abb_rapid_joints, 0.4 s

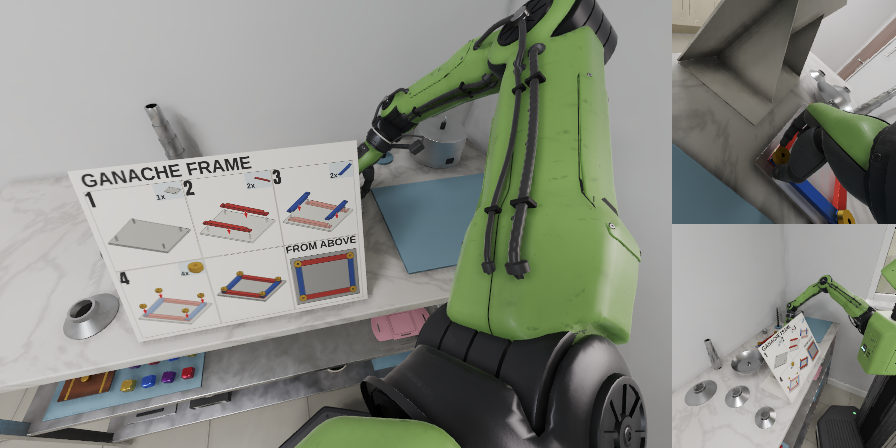R joints -45 127 82 53 70, 477 -391 40, 0 0 -100, 31 95 0, 19, tips 12 23 125, 18 70 125, 7 44 71, -10 42 64. Torso joints 599. Base. Head -38 48. Camera 112 -49 492, 53 -41 -74, -62 -79 0
MoveAbsJ [-45.4,126.9,82.3,53.3,69.5], vmax, fine, tool0;
g_MoveTo 19.0;
Set_thumb [12.4,23.4,124.9];
Set_index [18.1,70.5,125.4];
Set_middle [6.8,44.4,71.2];
Set_ring [-10.1,41.6,64.0];
Set_torso [599.0];
Set_base [0.0,0.0,0.0];
Set_head [-38.0,48.1];

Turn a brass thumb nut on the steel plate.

g_MoveTo 2.0;
Set_thumb [1.7,37.2,124.7];
Set_index [29.1,57.6,124.5];
Set_middle [6.8,44.3,70.4];
Set_ring [-10.1,41.6,63.6];
